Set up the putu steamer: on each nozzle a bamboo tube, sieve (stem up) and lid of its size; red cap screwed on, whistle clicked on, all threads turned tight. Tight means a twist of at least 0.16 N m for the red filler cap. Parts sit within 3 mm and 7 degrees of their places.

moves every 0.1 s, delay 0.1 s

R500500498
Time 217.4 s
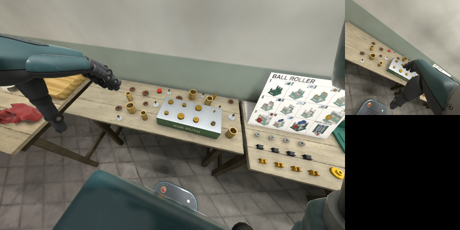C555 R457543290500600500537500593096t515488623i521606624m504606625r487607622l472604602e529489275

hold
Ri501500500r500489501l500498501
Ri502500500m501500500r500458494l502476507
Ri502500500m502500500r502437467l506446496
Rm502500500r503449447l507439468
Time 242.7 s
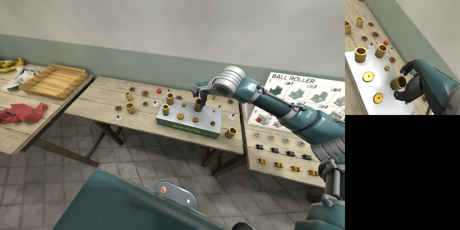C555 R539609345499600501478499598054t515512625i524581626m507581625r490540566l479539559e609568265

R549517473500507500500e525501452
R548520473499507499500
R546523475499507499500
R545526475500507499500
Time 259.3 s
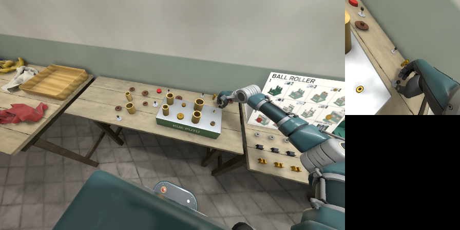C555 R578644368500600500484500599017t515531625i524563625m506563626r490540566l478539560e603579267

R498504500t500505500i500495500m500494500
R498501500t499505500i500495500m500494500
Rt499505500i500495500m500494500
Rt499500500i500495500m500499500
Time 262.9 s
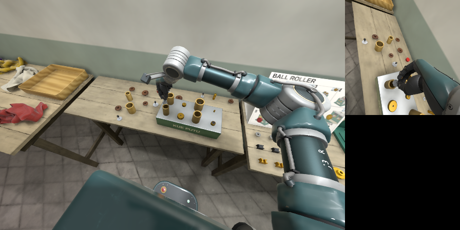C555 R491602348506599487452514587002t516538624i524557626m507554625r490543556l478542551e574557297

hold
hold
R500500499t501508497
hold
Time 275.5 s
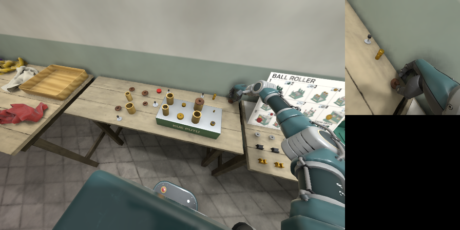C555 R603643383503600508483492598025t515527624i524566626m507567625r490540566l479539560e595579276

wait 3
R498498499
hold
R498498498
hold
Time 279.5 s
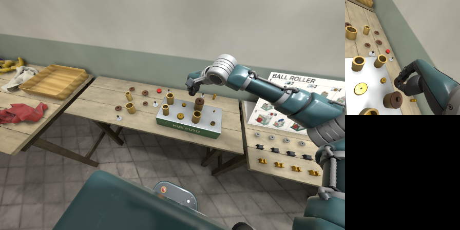C555 R523602357501600508458493591005t515536624i524554625m506558625r490543556l478542551e598559280

R445503480500496500500
R446506481500496500500
R454508484500497500500
R466508488500498500500
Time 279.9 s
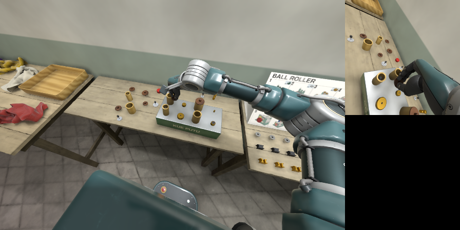C555 R501603350501600509453493588005t515536624i524554625m506558625r490543556l478542551e587560289

R482506493
R493502497
hold
hold
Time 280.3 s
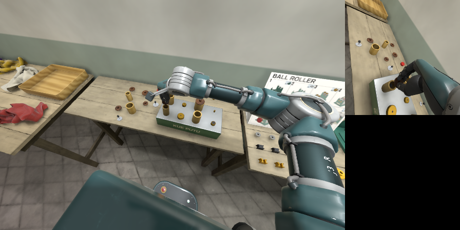C555 R492605346501600509452493587005t515536624i524554625m506558625r490543556l478542551e581562293

hold
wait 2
R500501500t500510497
hold
hold
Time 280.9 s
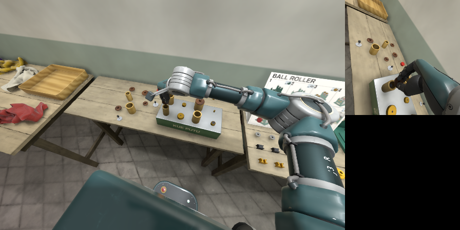C555 R492605347501600509452493587005t515536624i524554625m506558625r490543556l478542551e581562293

hold
R498507499e499502500
R497514498e498505500
R497517498
R498515498
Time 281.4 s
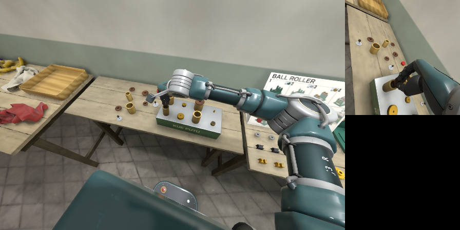C555 R492608346501600508452493587005t515536624i524554625m506558625r490543556l478542551e581564292

R499511499
R499507499t500508497i499497499m500496498
R499505500t500503499i500499499m500498499
R499505499t500499500i500501500m500501500
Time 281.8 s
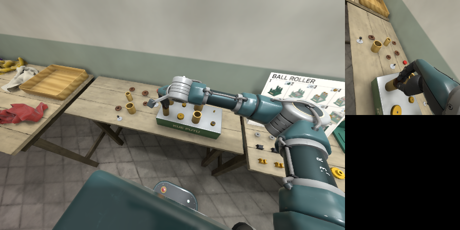C555 R492614346501600508452493587005t515536624i524554625m506558625r490543556l478542551e581567292

R499504499t500499500i500501500m500501500
Rt500498500i500502500m500502500
Rt500497500i500503500m500502500
R499501500t500494500i500508500m500506500r500499501l500499501
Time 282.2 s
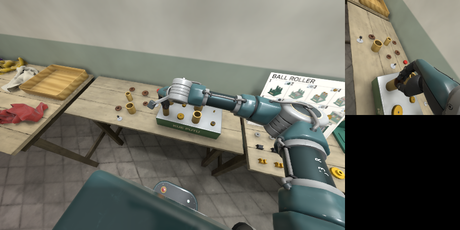C555 R492615346501600509452493587009t515534624i524556625m506560625r490543556l478542551e581568292

Rt500491500i500510500m500508500r500497503
Rm500505500r500498506l501498505
Rt501494500m500501500r500499504l501499504
Rt501496500r500500503
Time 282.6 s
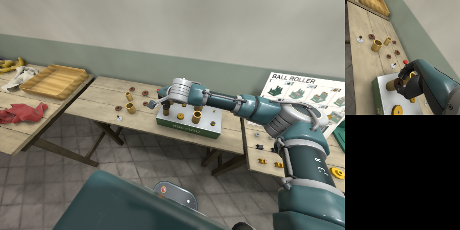C555 R492615346501600508452493587025t514527624i524565625m506567625r490540559l478540553e581568292

Rt501498500r500500502l500500502
Rr500500505l500499504
R499495500498500500500t500503500
R499488501496500500500t500507499i499497499m500497499r500500501l501500501
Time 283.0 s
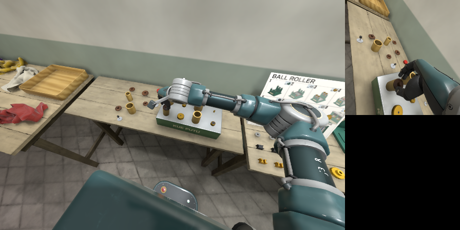C555 R492615346501600508452493587028t515524624i524566625m506566625r490540564l478539558e581567292

R500483502495500500500t500511498i499495499m500495498r500500497l501501498
R500483502494499500500t501510498
R500488501t500497501i500503501m500503501r500500502l500500502
R499494500498500500500r500500502l500500502
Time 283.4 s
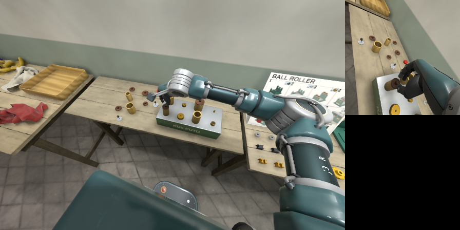C555 R492609347500600501451500587013t516534622i523562624m506562624r490540563l479540557e580563293

R499499499t499493502i501504501r500500502
Rr500500501l500500501
hold
hold
R499493499
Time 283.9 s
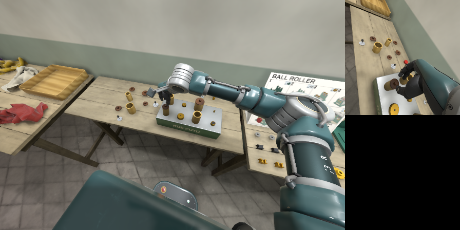C555 R492608347500600500451500587025t515527625i524567625m506566625r490540566l479539560e580563293

R499487499
R499488499
hold
hold
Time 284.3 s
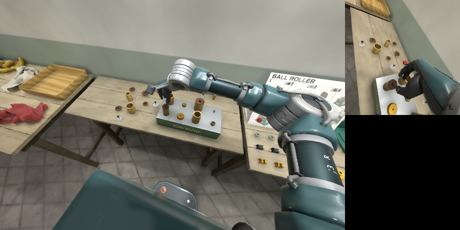C555 R492604347500600500451500587025t515527625i524567625m506566625r490540566l479539560e580561293

R499500500
hold
B500505500
B501514500
B502525500
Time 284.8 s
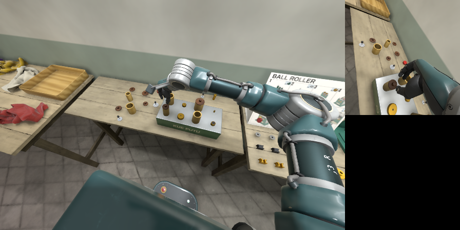C555 R492604347500600500451500587025t515526625i524567625m506566625r490540566l479539560e579561294

B502536500
B503545500
B503552499
B504557499
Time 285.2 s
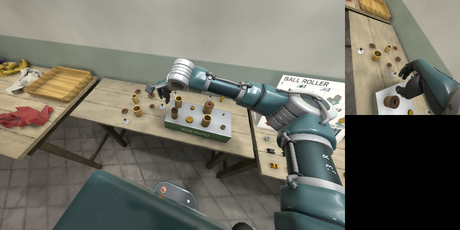C555 R492604347500600500451500587025t515526625i524567625m506566625r490540566l479539560e579561294

B504561499
B504564500
B504565500
B504564500
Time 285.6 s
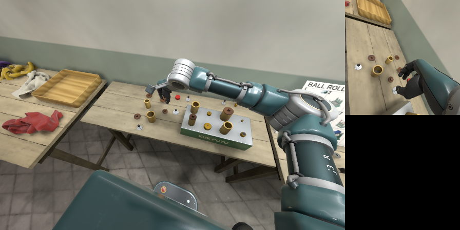C555 R492604347500600500451500587025t515526625i524567625m506566625r490540566l479539560e583561292

B503561499
B503557499
B503551499
B503544500
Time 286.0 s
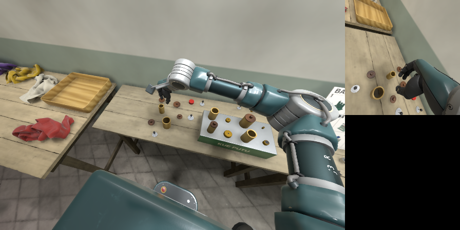C555 R492604347500600500451500587025t515527625i524567625m506566625r490540566l479539560e583561292

B502535500
B502525500
B501515500
hold
